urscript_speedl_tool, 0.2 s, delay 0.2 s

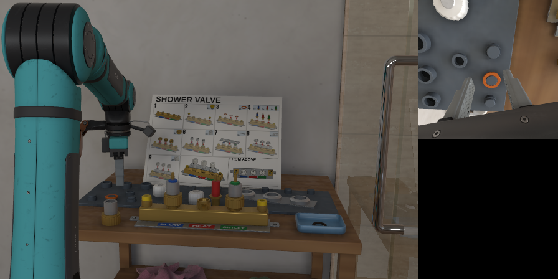R -239 354 1290, 0 100 0, 16 0 -99, 45. Camera 421, 0 19 98, 100 -1 0

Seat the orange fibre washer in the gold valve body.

speedl(in_tool([-0.004, 0.001, 0.002, 0.00, 0.00, 0.00]), a=5)
rq_move(150)
